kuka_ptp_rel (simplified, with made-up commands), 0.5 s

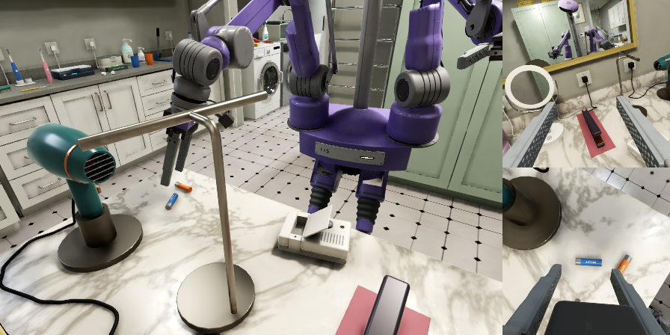R joints 4 25 104 -16 69 73, 570 -276 903, 20 -28 -94, -94 -33 -10, 66. L joints 33 -16 112 95 54 76, 445 251 1134, 93 -37 -7, -37 -92 -14, 80. Torso joints 268. Camera 974 143 1205, -77 -43 -47, -47 88 -4

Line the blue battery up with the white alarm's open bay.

R: PTP_REL {A1 -2.22, A2 3.44, A3 2.84, A4 -6.98, A5 2.74, A6 1.03}
